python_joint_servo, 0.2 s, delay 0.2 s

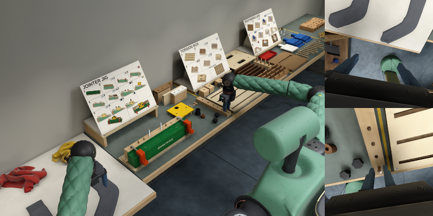R joints 80 74 -84 92 87 -86 18, 746 -631 49, 0 0 -100, 0 -100 0, 24. L joints 103 78 -86 121 101 -103 45, 599 448 274, 0 0 -100, 0 -100 0, 110. Torso joints 630. Base. Camera -220 821 1264, 60 -56 -58, -69 -72 -3
right.servo_j([1.394, 1.288, -1.473, 1.609, 1.516, -1.492, 0.320])
right.gripper.move(0.024)
left.servo_j([1.797, 1.353, -1.496, 2.105, 1.762, -1.796, 0.777])
left.gripper.move(0.110)
torso.move(0.630)
base.move(0.000, 0.000, 0.000)

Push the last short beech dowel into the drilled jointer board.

right.servo_j([1.389, 1.288, -1.474, 1.607, 1.514, -1.486, 0.318])
